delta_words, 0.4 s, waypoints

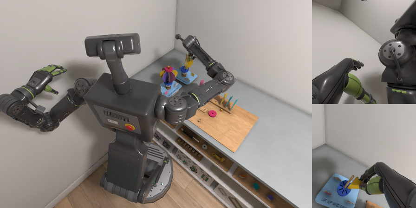R 220 683 931, -8 99 14, 73 -3 68, 0, tips 15 39 125, 24 54 126, 6 55 125, -10 41 62, -21 39 57. L -480 506 547, 9 71 69, -41 66 -63, 96, tips 15 12 123, 21 -106 124, 4 -106 125, -13 -107 122, -28 -104 102. Base. Camera 879, -3 79 62, 100 4 0

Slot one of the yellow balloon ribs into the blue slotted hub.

R down 4t501505499i500498499m500498499r500499501l500500501 L right 0 B500500500
